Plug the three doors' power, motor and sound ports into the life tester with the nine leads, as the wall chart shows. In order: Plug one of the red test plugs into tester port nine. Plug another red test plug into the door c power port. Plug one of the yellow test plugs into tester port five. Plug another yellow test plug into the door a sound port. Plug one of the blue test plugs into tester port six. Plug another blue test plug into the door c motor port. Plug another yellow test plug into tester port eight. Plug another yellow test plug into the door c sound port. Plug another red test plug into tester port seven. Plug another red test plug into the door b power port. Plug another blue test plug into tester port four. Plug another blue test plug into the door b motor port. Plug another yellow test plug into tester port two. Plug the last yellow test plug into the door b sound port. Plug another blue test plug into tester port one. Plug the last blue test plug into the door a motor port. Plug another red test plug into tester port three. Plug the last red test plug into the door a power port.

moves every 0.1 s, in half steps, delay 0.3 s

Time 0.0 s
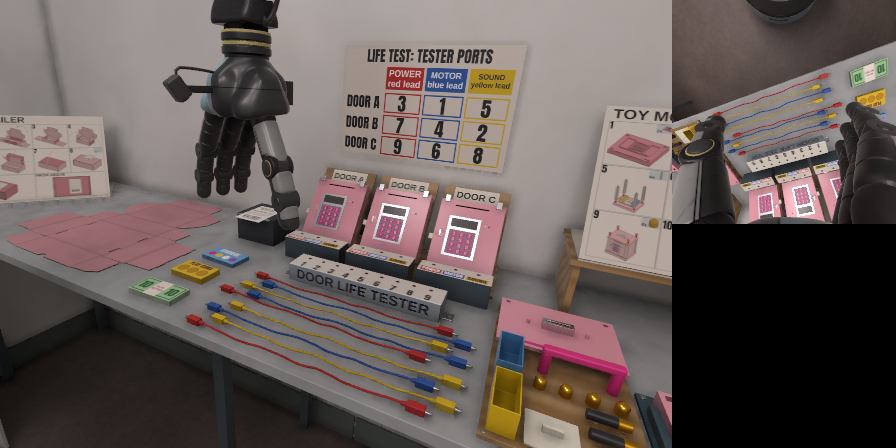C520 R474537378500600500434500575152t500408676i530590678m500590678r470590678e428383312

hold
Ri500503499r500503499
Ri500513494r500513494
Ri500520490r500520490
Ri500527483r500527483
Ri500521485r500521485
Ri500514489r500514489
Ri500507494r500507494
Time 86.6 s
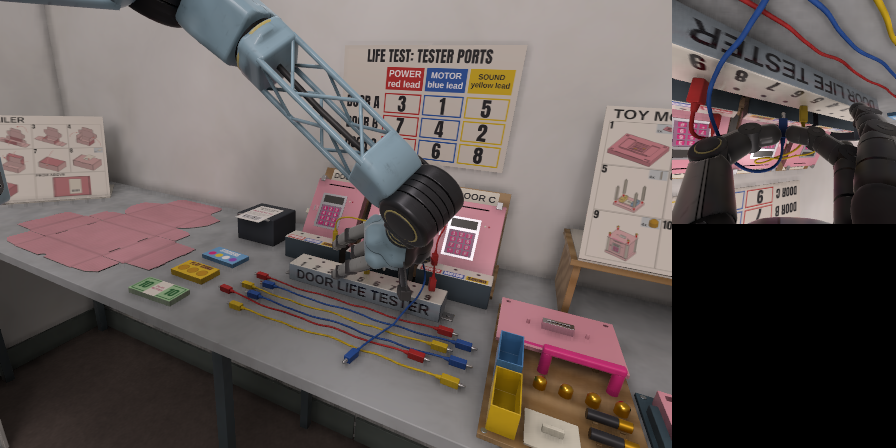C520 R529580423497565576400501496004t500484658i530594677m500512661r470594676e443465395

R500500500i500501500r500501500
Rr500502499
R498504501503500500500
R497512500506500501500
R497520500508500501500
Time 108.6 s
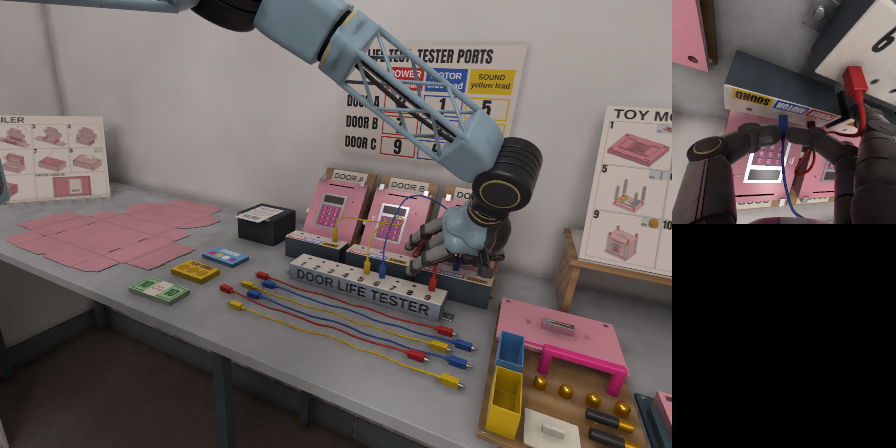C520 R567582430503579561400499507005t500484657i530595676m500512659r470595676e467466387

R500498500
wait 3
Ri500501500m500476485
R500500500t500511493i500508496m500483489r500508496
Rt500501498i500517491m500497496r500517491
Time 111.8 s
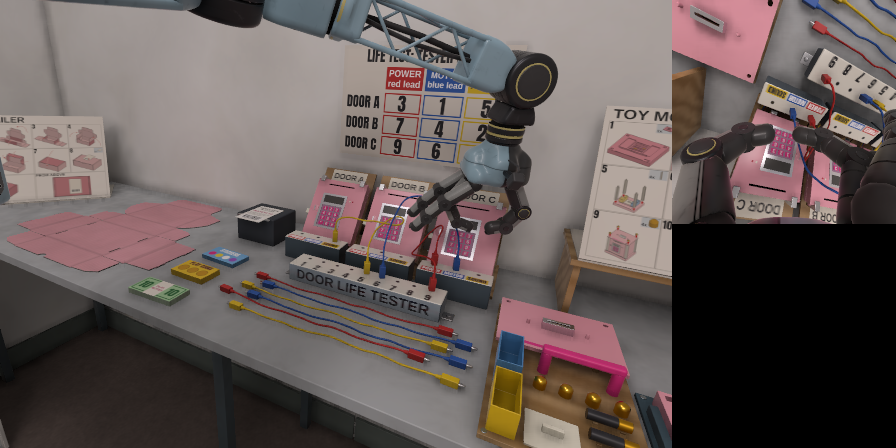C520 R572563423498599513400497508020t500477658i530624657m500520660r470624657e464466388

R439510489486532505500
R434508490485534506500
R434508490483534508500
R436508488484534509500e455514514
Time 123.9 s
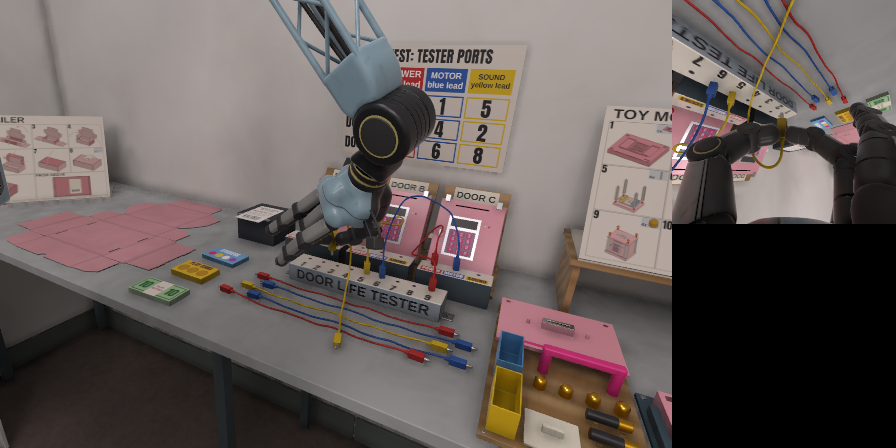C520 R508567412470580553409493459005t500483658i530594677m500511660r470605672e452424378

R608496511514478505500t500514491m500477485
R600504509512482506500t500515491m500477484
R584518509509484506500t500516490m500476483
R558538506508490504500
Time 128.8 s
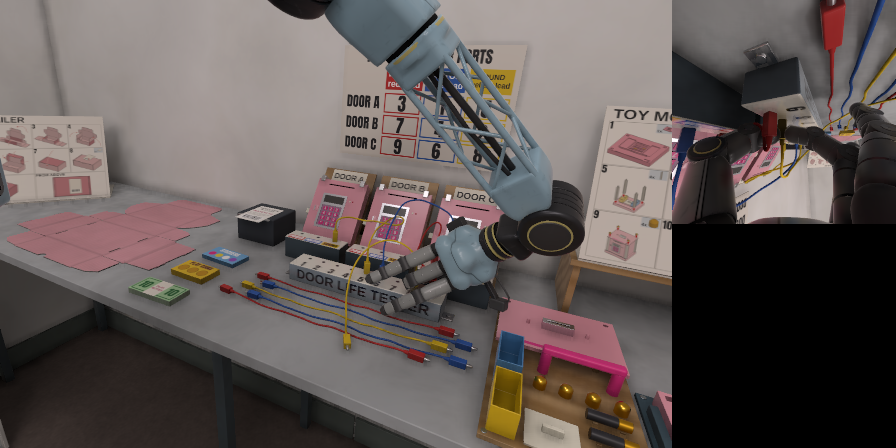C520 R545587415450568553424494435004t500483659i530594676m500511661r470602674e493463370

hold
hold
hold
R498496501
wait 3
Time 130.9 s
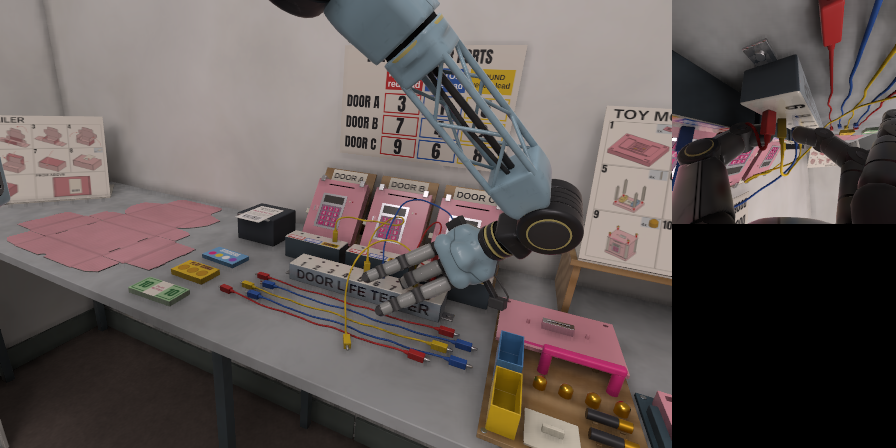C520 R544587416450568553424494436022t500475658i530624657m500521660r470622660e493463370

R505486494t500501500r500503497
R510474490t500501500
R517454490t500501500
R522434493t500502500
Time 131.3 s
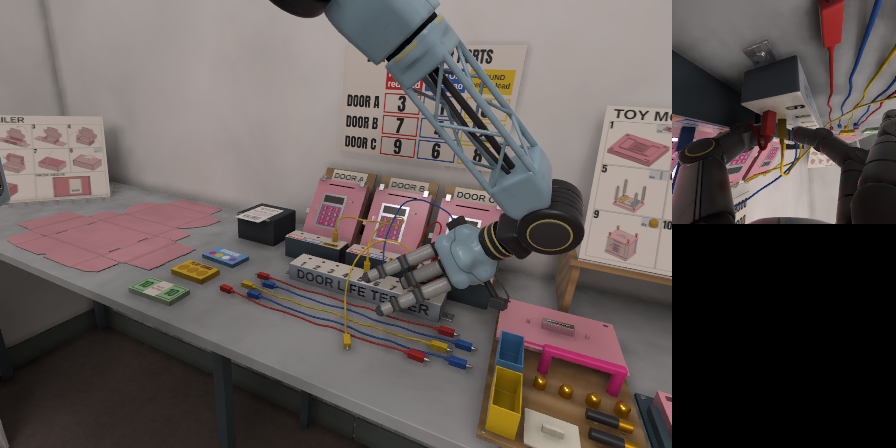C520 R545587415450568553424494436022t500476658i530624657m500521660r470622660e493462369

R526422498t500502499r500503497
R525422503e497464492
R520436507e496474495
R510456507r500503497
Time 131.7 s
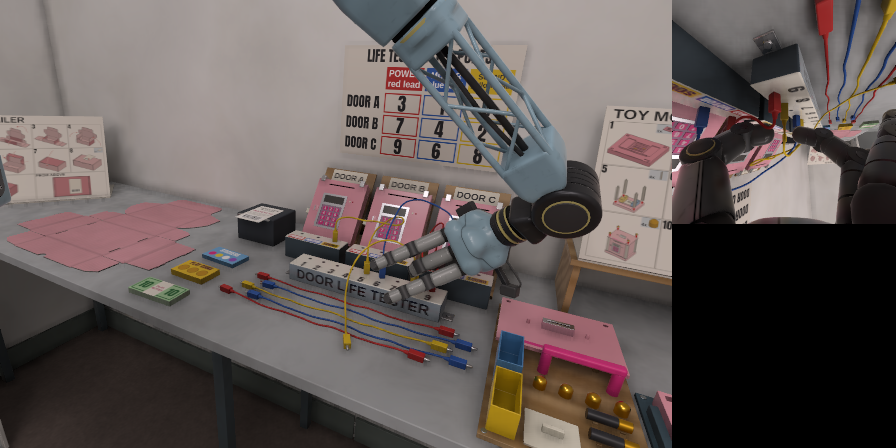C520 R548576414450568553424494436021t500477658i530624657m500521660r470621660e493455367

R505474504
R503488500r500503497
Rr500503497
Rr500503497
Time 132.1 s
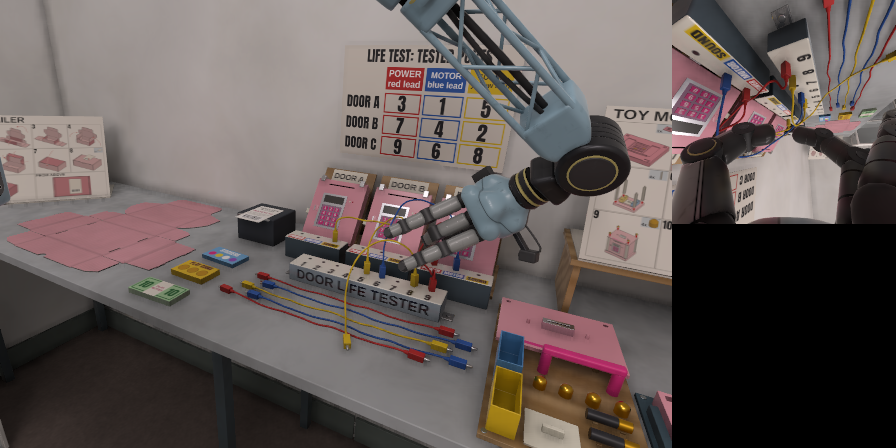C520 R552564415450568553424494436020t500477658i530624657m500521660r470620661e492450367

Rr500507494
hold
Rr500507493
Rr500503497
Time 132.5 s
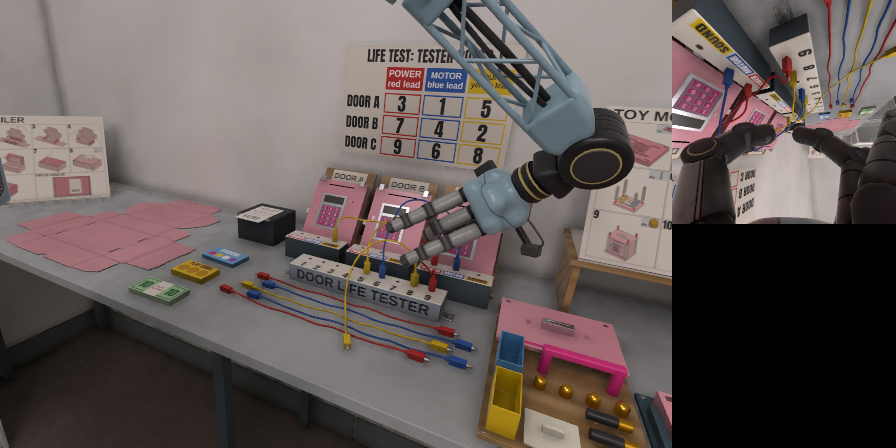C520 R552563415450568553424494436020t500478658i530624657m500521660r470618663e492450366

hold
hold
Rr500504496
hold
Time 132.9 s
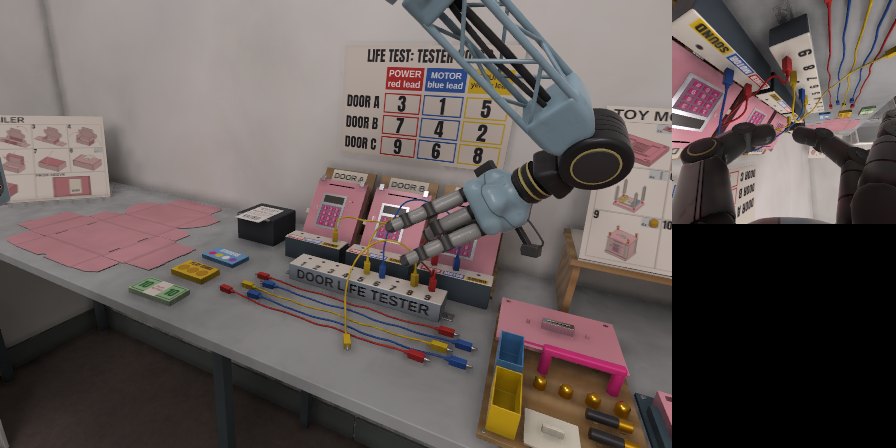C520 R552563415450568553424494436020t500478658i530624657m500521660r470622659e492450366

hold
R495502496498502497500
R488506491492504493500
R478506487483506488500
R471508485475510484500
R465510481471512482500
R464512479470510480500
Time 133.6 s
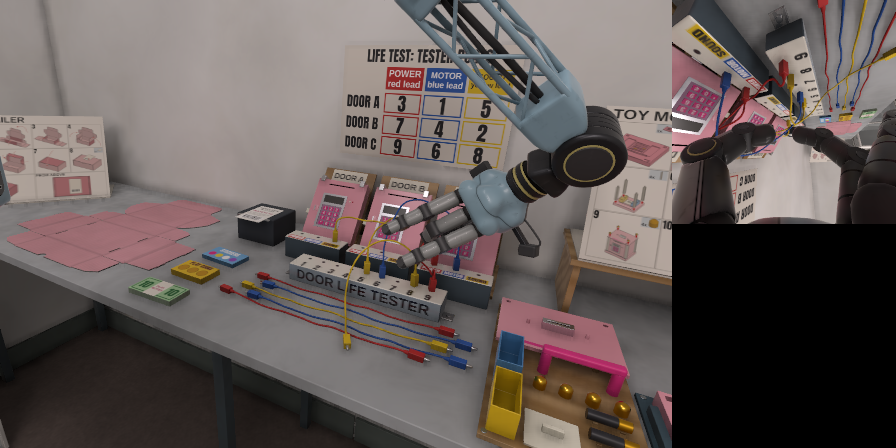C520 R550564413454573550422494438020t500478658i530624657m500521660r470622659e487446369

R463512478467510480500
R461514479465512481500
R463518481467512483500e402504547
R464522479465512484500e404516545
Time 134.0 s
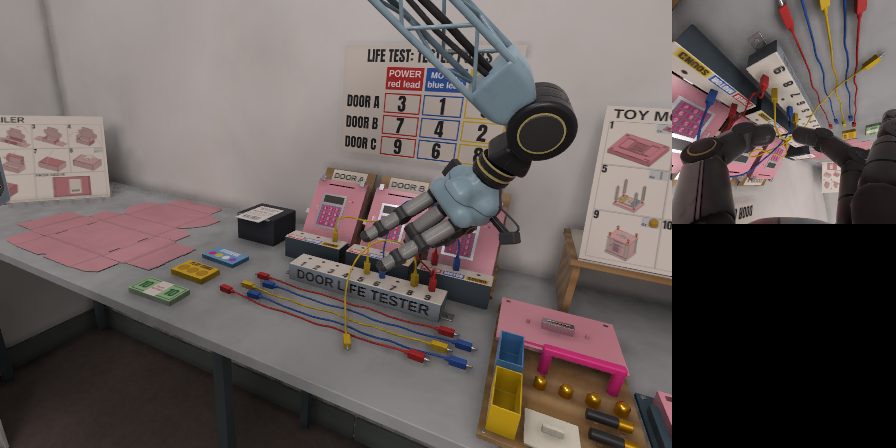C520 R543567409469588537416493446020t500478658i530624657m500521660r470622660e470439378

R463526481465512484500
R463526481465510484500
R464528479464510485500
R465528481462512486500
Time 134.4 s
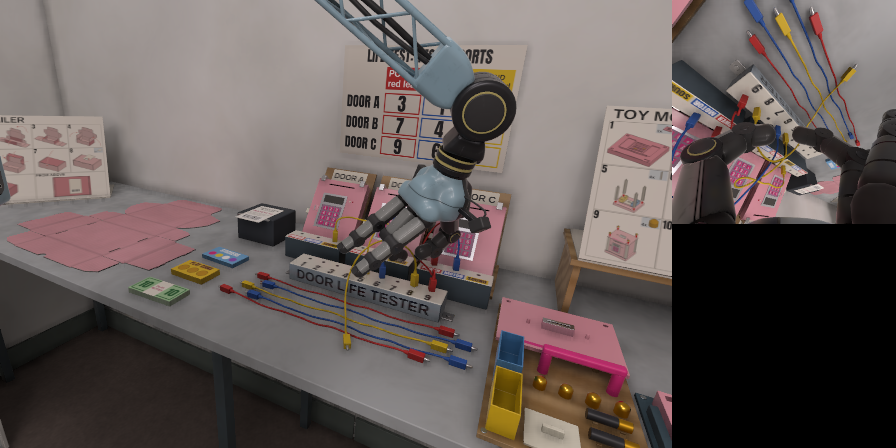C520 R536571404483597517410492456020t500478658i530624657m500521660r470622660e451441387

R464528479463512488500
R464528479463510488500
R465530481463510491500
R464530482463510491500
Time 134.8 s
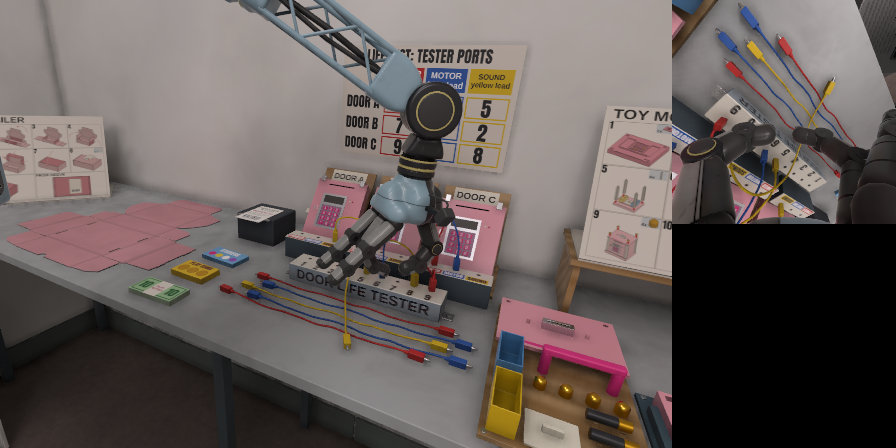C520 R529577399493599492406491466020t500478658i530624657m500521660r470622660e434451394

R464530479461510492500
R466530478462510493500
R467532480462512493500e464592509
R467530480464510495500
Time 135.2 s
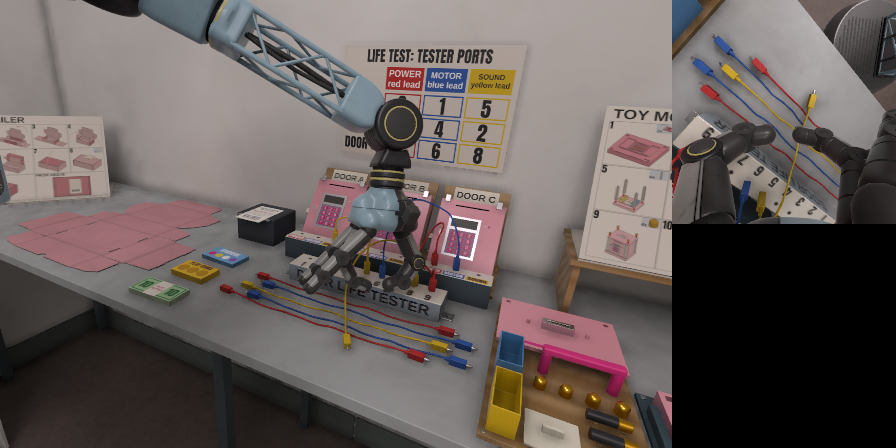C520 R521583394498594466403489476020t500478658i530624657m500521660r470622660e421466398

R468530481465510497500
R474526482468510497500
R481520485474506499500
R486512491484504499500
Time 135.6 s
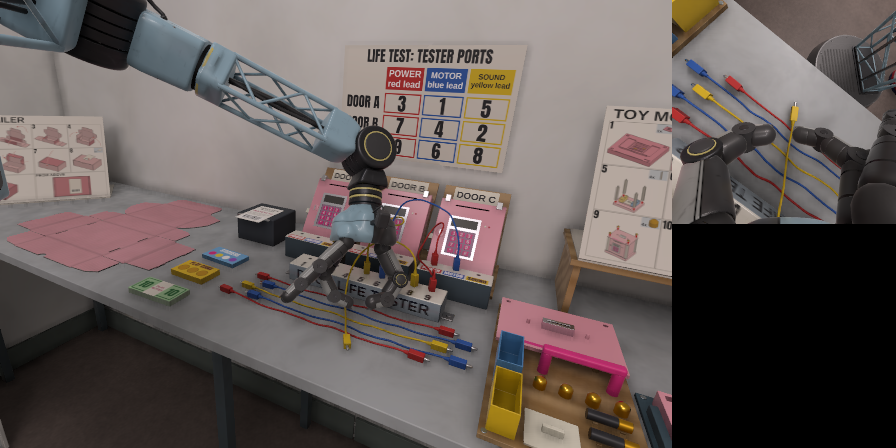C520 R514589390498582443402489487020t500478658i530624657m500521660r470622660e415484400

R494506495493502500500
hold
R499502498
hold
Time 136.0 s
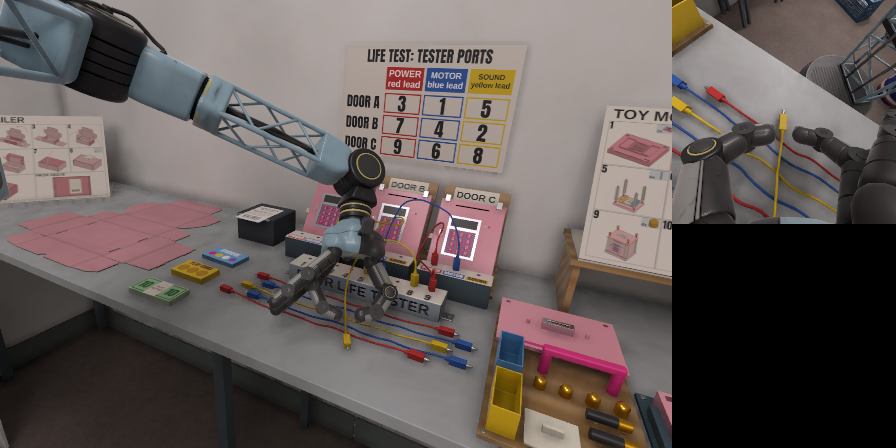C520 R511592387497574433401489492020t500478658i530624657m500521660r470622660e414491399

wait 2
R500508493500502500500
R499516486
R498524481501502502500
R498526484
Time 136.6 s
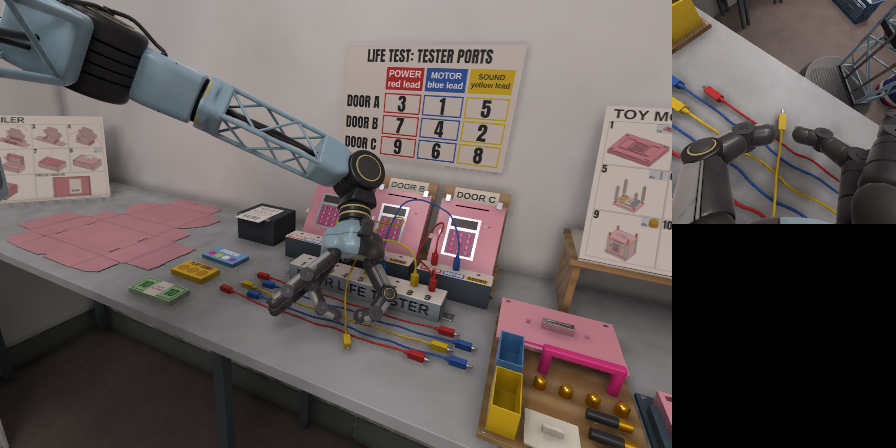C520 R511592387496574433401488492020t500478658i530624657m500521660r470622660e414492399

R499522488
R499514496
hold
hold
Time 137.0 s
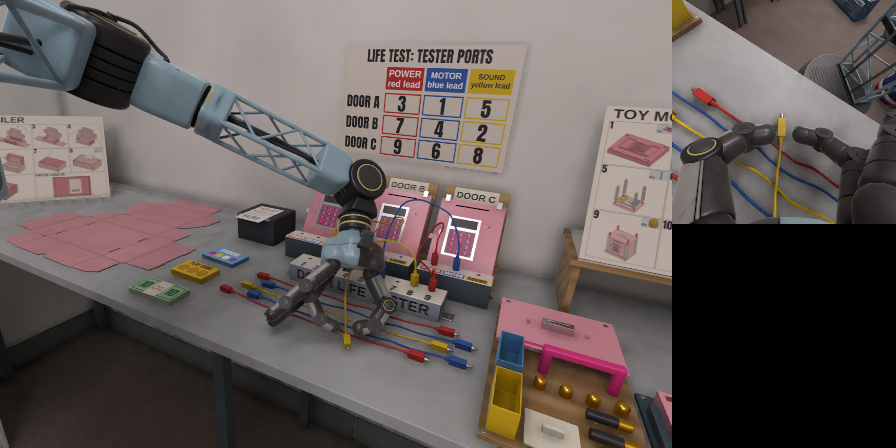C520 R510597384495574433401487493020t500478658i530624657m500521660r470622660e415495399

R500502500t500501501m500498500r500503497
R502502499497500500500t500504501m500495500
hold
Rt500504500m500495500
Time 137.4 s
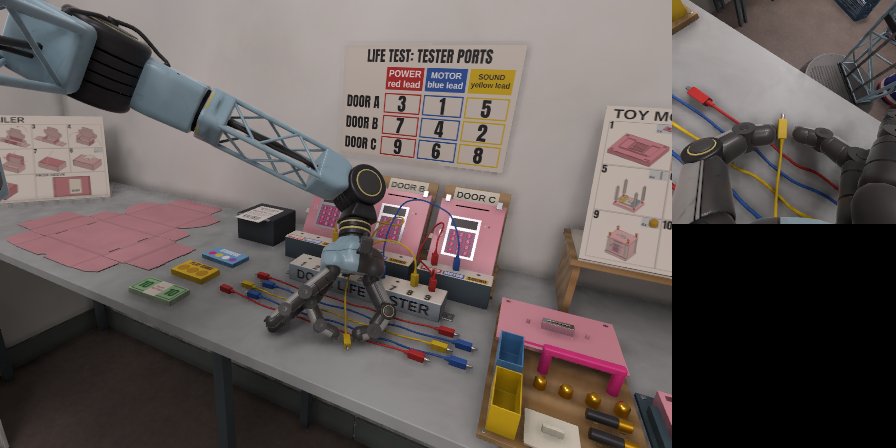C520 R511598383495574433401488493019t500478657i530624657m500520660r470622660e415495399

Rt500504500m500495500
Rt500504500m500495500
Rt500501500m500499500
R499500498t500505497i500498501m500491495r500502498
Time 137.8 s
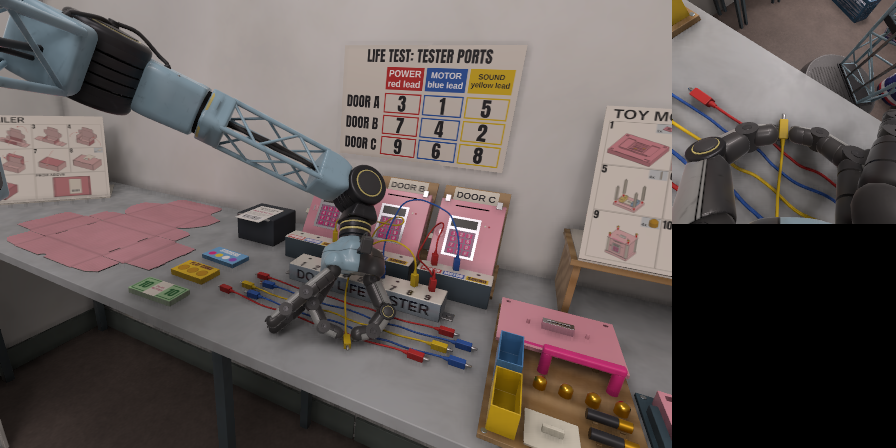C520 R511598383496573432401488494009t500482658i530624657m500514660r470621660e415496399

R502488499t500511493i500495504m500481488r500498501
R504474499t500515490i500493506m500475483r500495504
R504466499t500515491i500492506m500477485r500493505
R503466500i500492506m500476485r500495504
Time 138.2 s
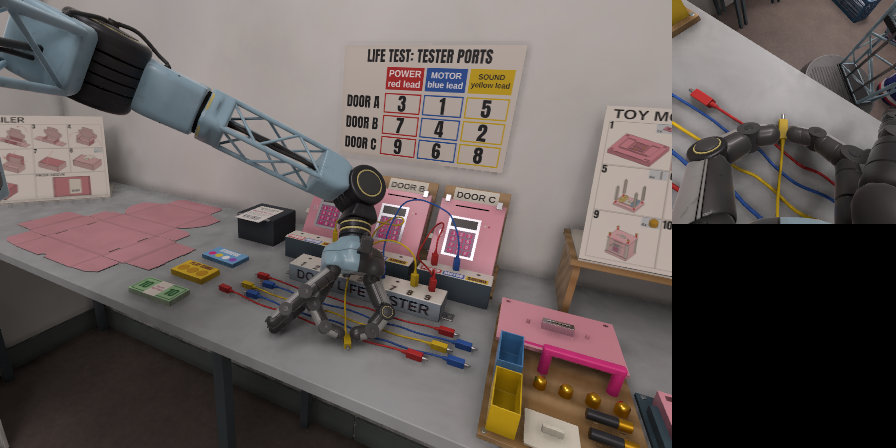C520 R511598383495573432401488494005t500483658i530622659m500512659r470619662e415495399

R503478500t500512493i500492506m500480488r500496502
Rt500509495i500492505m500485492r500497502
Rt500507496i500492505m500489494
Ri500492505r500502499
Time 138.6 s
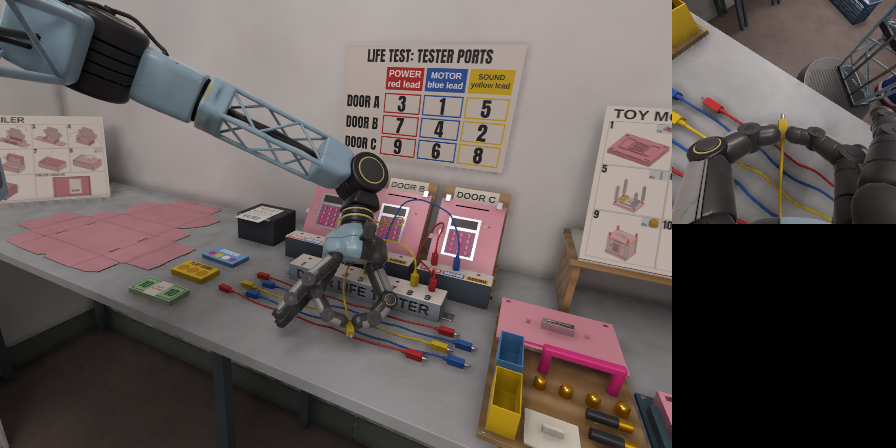C520 R512591383495573432401488493005t500483658i530613666m500511660r470608670e415491399

R499498498i500492505
R501486494506498501500i500492504m500488493
R502468486510498500500
R506442478518496501500t500508495m500486492r500501499
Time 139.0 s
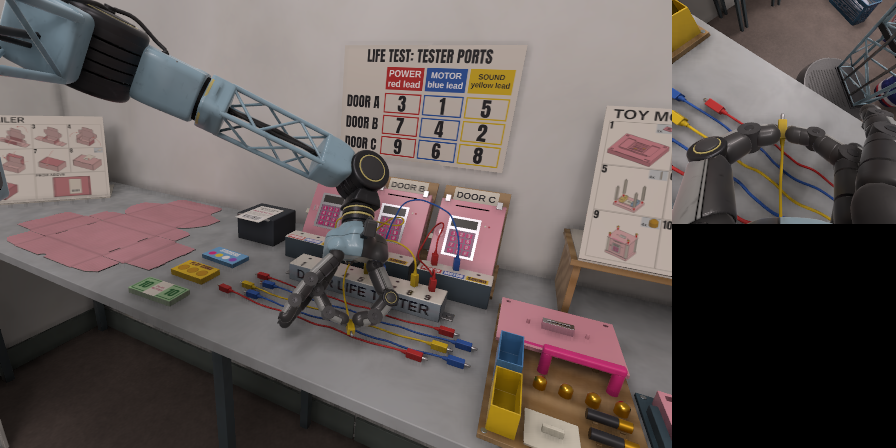C520 R512591383495573432401488493005t500483658i530603673m500511660r470606672e415491399

R509422473526494501500t500509495i500497501
R517406472531492501500t500510494m500485490
R522400476532492503500t500511494m500482489r500497502e500382487
R532400483531492504500t500513492m500480487r500496502e515382481
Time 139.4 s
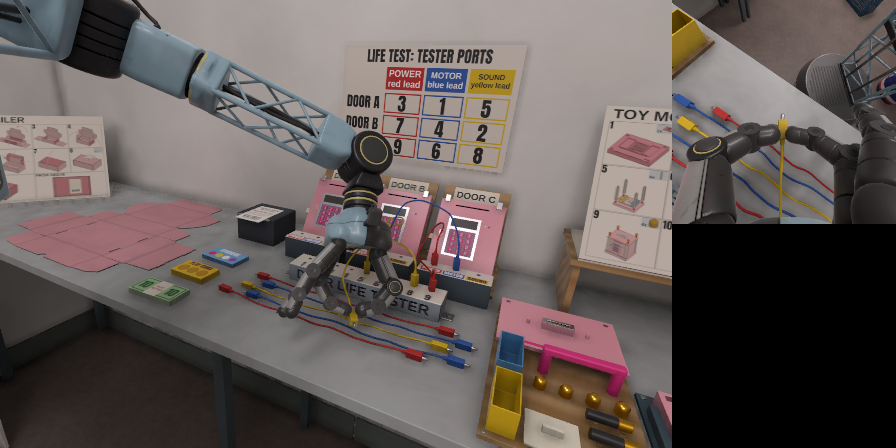C520 R513580380497581442401488489005t500483658i530596675m500511660r470607671e411477400

R540402493531492504500t500514491m500478485e531382474
R545404503532492503500t500515490m500476483e544386469
R550408510532492506500t500516490m500475483r500497502e551394464
R556412518532492506500r500496502e561406461
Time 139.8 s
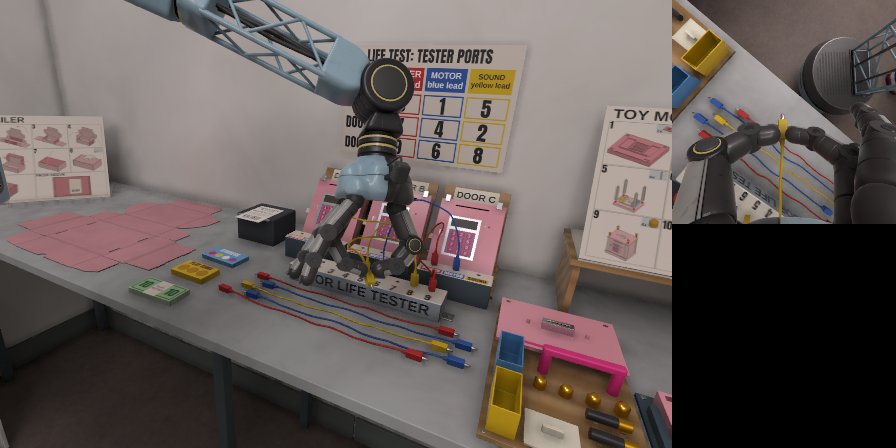C520 R519559377498593463403490480005t500484658i530595676m500511660r470603673e414451396

R561418527533492507500
R564426534533492507500t500515491i500499501m500477485
R569432541532492509500t500512493i500498501m500481488r500497501
R571440547532490509500t500514492i500499500m500478486
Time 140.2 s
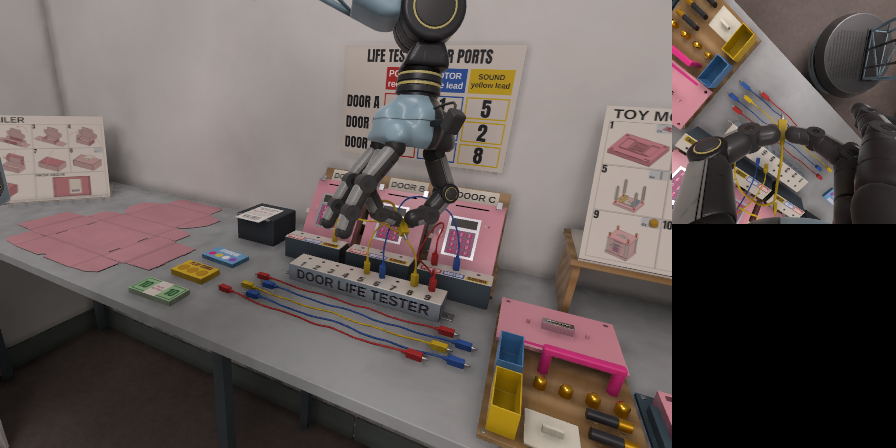C520 R531541381495599486405491472004t500484658i530595676m500511660r470599675e427430387

R573448553533490510500t500515491m500476484r500497501
R572458558534490512500t500516490m500475483r500497501
R574468564534490512500i500501500
R575482569534492512500r500499500e603518470
